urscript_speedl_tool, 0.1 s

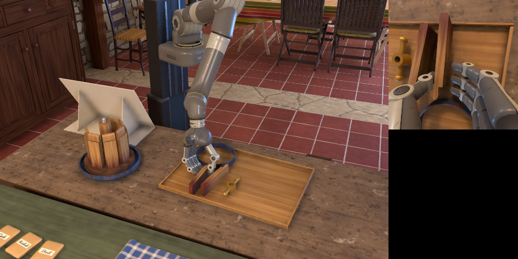R 2 916 1319, 3 94 -34, -89 18 41, 28, tips 0 -47 176, 30 4 174, 0 4 174, -30 4 174. Base. Camera 957, -1 49 87, 100 2 0

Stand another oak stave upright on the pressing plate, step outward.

speedl(in_tool([0.000, 0.000, 0.000, 0.00, 0.00, 0.00]), a=5)
rq_move(212)
set_thumb([0.000, 0.028, 0.000])
set_index([0.000, 0.000, 0.000])
set_middle([0.000, -0.038, -0.020])
set_ring([0.000, 0.000, 0.000])
set_base([0.000, 0.000, 0.00])
